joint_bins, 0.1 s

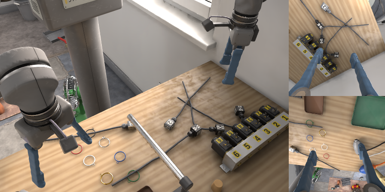R joints 71 54 -66 98 124 -125 70, 539 -331 176, 0 0 -100, 24 -97 0, 124. L joints 116 29 -128 85 -88 83 -118, 594 204 209, -1 1 -100, -68 74 1, 84. Camera 884 -364 665, -56 45 -70, 63 78 0

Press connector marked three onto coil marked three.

128 128 128 128 128 128 128 255 124 129 131 125 125 130 162 103
